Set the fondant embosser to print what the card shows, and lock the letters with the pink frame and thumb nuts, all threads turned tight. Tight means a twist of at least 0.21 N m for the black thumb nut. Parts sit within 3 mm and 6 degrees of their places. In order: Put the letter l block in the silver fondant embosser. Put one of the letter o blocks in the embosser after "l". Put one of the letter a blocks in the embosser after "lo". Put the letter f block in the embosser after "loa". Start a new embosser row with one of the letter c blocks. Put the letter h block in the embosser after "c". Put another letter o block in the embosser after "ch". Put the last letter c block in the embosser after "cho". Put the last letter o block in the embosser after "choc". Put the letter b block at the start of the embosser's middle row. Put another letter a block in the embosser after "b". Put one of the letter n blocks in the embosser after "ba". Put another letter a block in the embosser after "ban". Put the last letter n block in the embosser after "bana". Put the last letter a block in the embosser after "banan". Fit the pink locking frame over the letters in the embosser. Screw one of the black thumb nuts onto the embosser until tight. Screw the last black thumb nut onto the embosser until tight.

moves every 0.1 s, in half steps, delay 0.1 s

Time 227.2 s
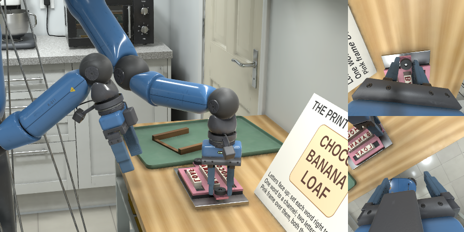C518 R478632566534594495487500401094e392621577 L531659580500600500400500499035e473595635

L500498500500426500500
L498500501500458500500
hold
L500500500500498500500
L500500500500500500491
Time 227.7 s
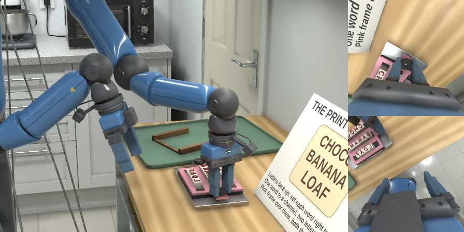C518 R478632566534594495487500401094e392621577 L531659580500600500416499445029e473595635

hold
hold
L500500500500530500500
L498500501499562498500
L500500500499588498500
L500500500500606500500
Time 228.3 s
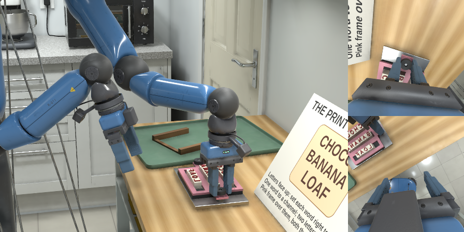C518 R478632566534594495487500401094e392621577 L531659580500600499404500474028e473595635

L500500500500614500500
L500500500499616498500
L500500500499618498500
L500500500499618498500
L500500500499616498500
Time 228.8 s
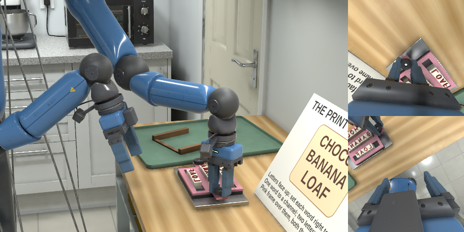C518 R478632565534594495487500401094e392621577 L531659580499600500432500573028e473595635

L500500500499616498500
L500500500499616498500
L500500500498616499500
L500500500498616501500
L500500500498616501500
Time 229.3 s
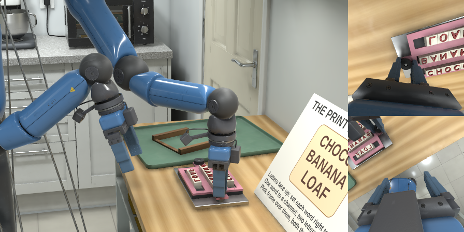C518 R478632566534594495487500401094e392621577 L531659580500600500535500594028e473595635

L500500500498616501500
L500500500498616501500
L499500498498616501500
L499500498498616501500
L499500498498616501500
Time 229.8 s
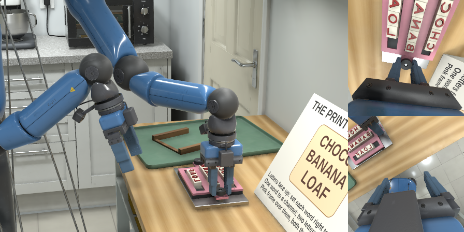C518 R478632566534594495487500401094e392621577 L531659580500600500599500512028e473595635

L499500498500616500500
L499500498500618500500
L499500498500616500500
L500500500500616500500
L500500500498616501500
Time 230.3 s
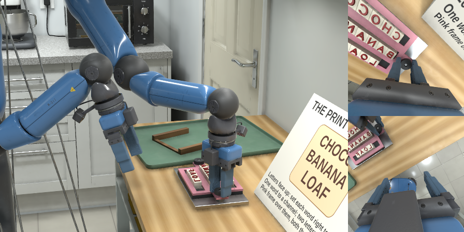C518 R478632566534594495487500401094e392621577 L531659580500600500555500416028e473595635

L500500500498616501500
L498500499500614500510
L498500499500596500507
L498500501498574501500
L498500501498542501500
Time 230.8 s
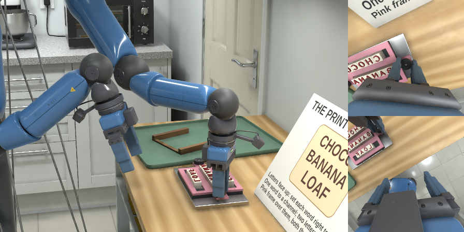C518 R478632566534594495487500401094e392621577 L531659580500600500460500408028e473595635

L500500500500514500500
hold
hold
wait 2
L498498501500476500500
L498498501500448500500
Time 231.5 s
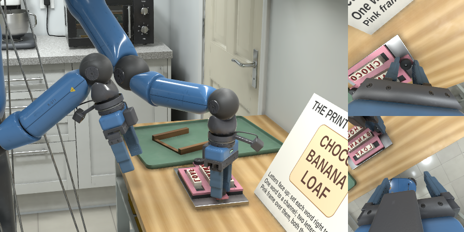C518 R478632566534594495487500401094e392621577 L531659580500600500449500414035e473595635

L500500500500422500500
L500500500500400500500
L500500500500390500500
L500500500500388500500
L500500500500388500500
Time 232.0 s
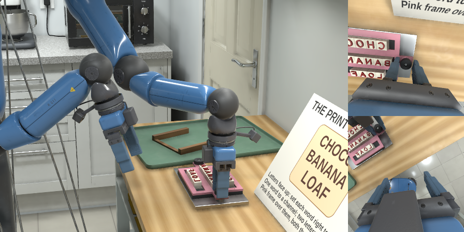C518 R478632566534594495487500401094e392621577 L531659580500600500524500403035e473595635

L500498500500388500500
L500498500500388500500
L498500501500388500500
L498500501501388502500
L500500500501388502500
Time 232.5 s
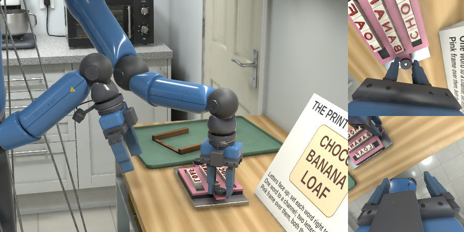C518 R478632566534594495487500401094e392621577 L531659580500600500597500474035e473595635

L500500500500386500500
L500498500500388500500
L500498500500388500500
L500500500500388500500
L498500501500388500500
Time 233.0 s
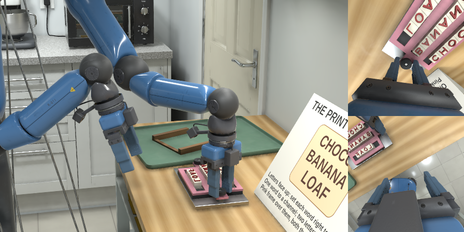C518 R478632566534594495487500401094e392621577 L531659580500600500569500572035e473595635

L500500500500388500500
L500500500500388500500
L500498500500386500500
L500498500500388500500
L500500500498388501500
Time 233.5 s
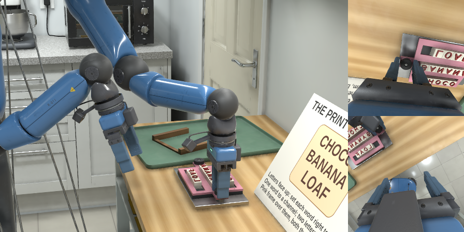C518 R478632566534594495487500401094e392621577 L531659580500600500470500595035e473595635

L500500500498388501500
L501500502500386500500
L500498500501388502500
L498498501500392500487
L500500500500412500500
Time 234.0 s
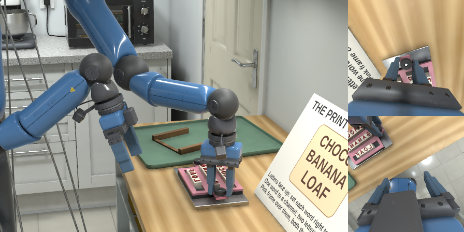C518 R478632566534594495487500401094e392621577 L531659580500600500402500520035e473595635

L500500500500436500500
L500498500500466500500
hold
L500498500500498500500
hold
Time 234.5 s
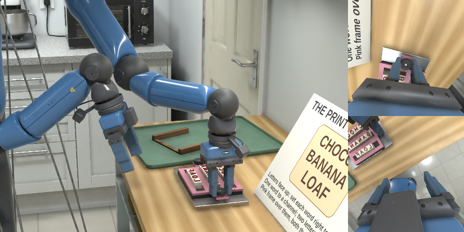C518 R478632566534594495487500401094e392621577 L531659580500600500405500470029e473595635

L500498500500500500490
hold
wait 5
L500498500500524500500
L500498500500552500500
L500498500500582500500
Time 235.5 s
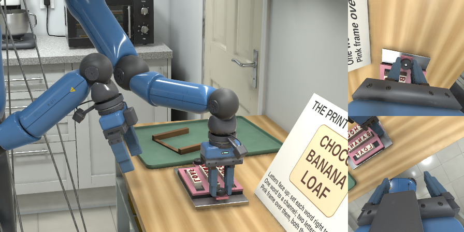C518 R478632566534594495487500401094e392621577 L531659580500600500402500482029e473595635

L500498500500602500500
L500498500499612498500
L500498500499614498500
L500498500500614500500
L500498500500614500500
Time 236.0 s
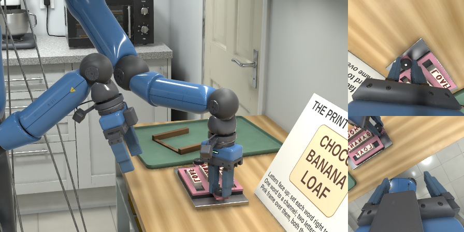C518 R478632565534594495487500401094e392621577 L531659580500600500431500572029e473595635

L500498500498614499500
L500498500498614501500
L502498499500614500500
L502498499499614498500
L502498499498614499500
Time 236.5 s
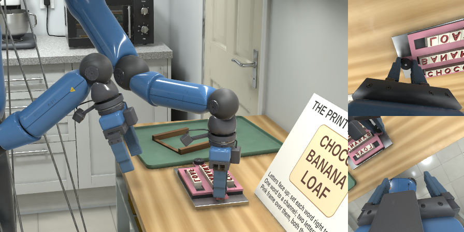C518 R478632566534594495487500401094e392621577 L531659580499600500532500595029e473595635

L501496498498614501500
L499498498500616500500
L499498498498616499500
L500498500498616501500
L500498500500610500500
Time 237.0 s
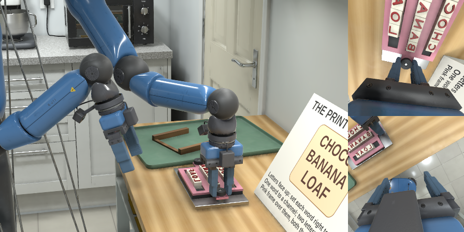C518 R478632566534594495487500401094e392621577 L531659580500600499599500517029e473595635

L500498500500496500500
L500500500500450500490
L499500502500480500490
L499500502500500500490
hold
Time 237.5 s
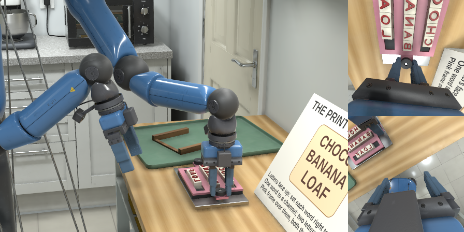C518 R478632565534594495487500401094e392621577 L531659579500600499600500508028e473595635

hold
L499500502500528500500
L499500502500564500510
L500500500500560500506
L500500500500530500500
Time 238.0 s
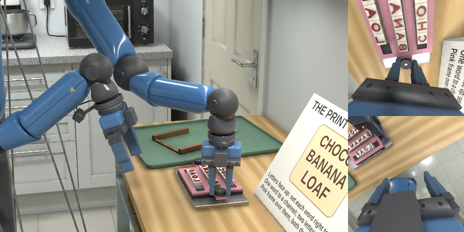C518 R478632566534594495487500401094e392621577 L531659580500600499598500481030e473595636

hold
hold
L500496500
L500490500500500500535
L500472500
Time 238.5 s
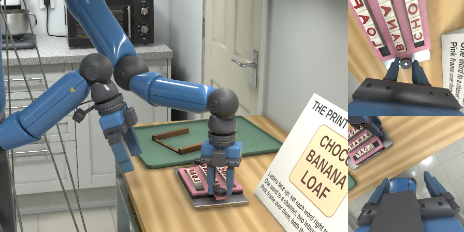C518 R478632566534594495487500401094e392621577 L531659580500600499597500474035e473595635

L501452502
L503434518
L509424541499500498500
L519430571499500496500
L527446600499500496500
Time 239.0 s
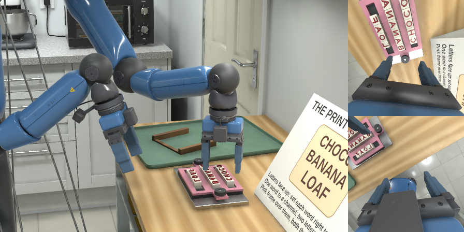C518 R478632565534594495487500401094e392621577 L532643586501600498597498474070e473597638

L529468615499500496500
L529486615499500496500
L523496593
L517498564501500498500
L509500535
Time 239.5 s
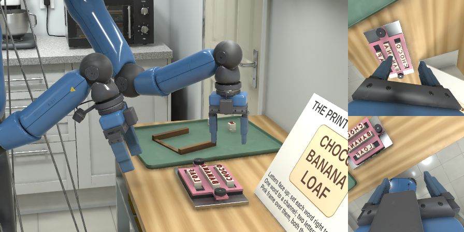C518 R478632566534594495487500401094e392621577 L539636613505600497596495474070e472605652

hold
L501500502
hold
hold
L500498500
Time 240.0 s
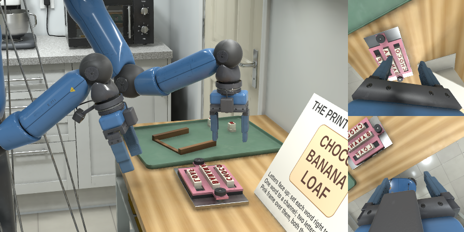C518 R478632565534594495487500401094e392621577 L540637616505600497596494474070e472605654

hold
hold
hold
hold
hold
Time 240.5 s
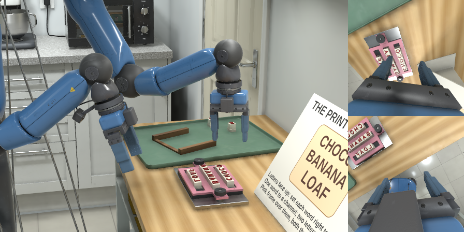C518 R478632566534594495487500401094e392621577 L540636616505600498596494474070e472605654

done
